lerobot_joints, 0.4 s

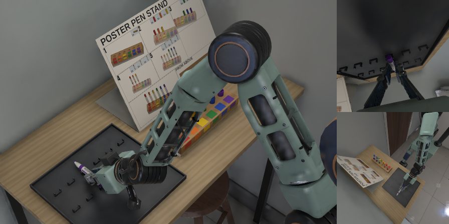R joints 9 37 29 128 -140 36 -35, 582 107 33, 71 0 -71, 0 100 1, 14. Torso joints 295. Camera -75 555 1067, 46 -52 -72, -75 -67 0
{"j1.pos": 8.6, "j2.pos": 37.1, "j3.pos": 28.6, "j4.pos": 128.2, "j5.pos": -140.4, "j6.pos": 36.0, "j7.pos": -35.4, "grip.pos": 10, "t1.pos": 295.3}

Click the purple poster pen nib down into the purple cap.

{"j1.pos": 13.4, "j2.pos": 31.6, "j3.pos": 31.0, "j4.pos": 130.3, "j5.pos": -138.8, "j6.pos": 32.4, "j7.pos": -30.2, "grip.pos": 0, "t1.pos": 295.3}
